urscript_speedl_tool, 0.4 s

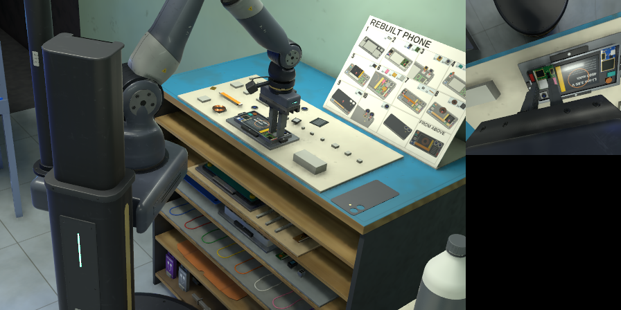R 165 841 1567, 0 100 0, -61 0 79, 21. Base. Camera 879, 3 51 86, 100 -6 0

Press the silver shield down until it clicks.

speedl(in_tool([0.001, 0.000, -0.007, 0.00, 0.01, 0.00]), a=5)
rq_move(255)
set_base([0.000, 0.000, 0.000])
